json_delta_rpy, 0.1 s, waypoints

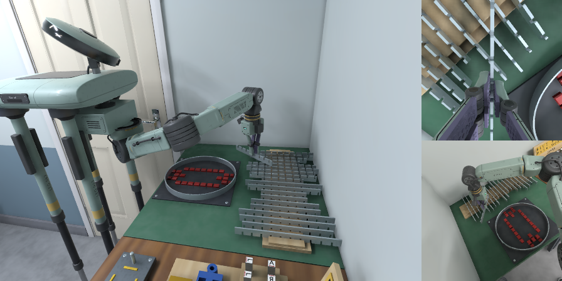R 715 165 961, 1 0 -100, -64 -77 -1, 4. Base. Camera 801 -771 1444, -26 87 -41, 97 25 -7

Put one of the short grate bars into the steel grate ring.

{"arm": {"position": {"x": -56.8, "y": -62.1, "z": -0.8}, "rotation": {"roll": -0.3, "pitch": 0.6, "yaw": -19.6}, "grip": 0.00}, "base": {"forward": -0.4, "left": -0.1, "turn_left": 0.0}}
